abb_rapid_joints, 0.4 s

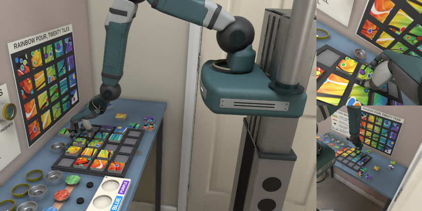R joints 1 61 110 -28 16, 590 12 28, 4 16 -99, 97 -24 0, 26, tips 15 18 124, 15 74 125, 6 45 63. Torso joints 778. Base. Camera 227 899 593, 7 -91 -41, -100 -9 2
MoveAbsJ [1.3,60.7,110.0,-28.5,16.0], vmax, fine, tool0;
g_MoveTo 26.2;
Set_thumb [14.8,18.2,124.5];
Set_index [15.1,74.0,124.8];
Set_middle [6.4,44.7,62.8];
Set_torso [777.7];
Set_base [0.0,0.0,0.0];

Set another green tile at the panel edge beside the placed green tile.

MoveAbsJ [1.4,60.6,109.8,-28.2,15.9], vmax, fine, tool0;
g_MoveTo 30.8;
Set_thumb [14.3,14.7,124.5];
Set_index [15.1,77.2,124.9];
Set_middle [6.3,44.7,62.7];
Set_base [0.2,0.0,0.0];
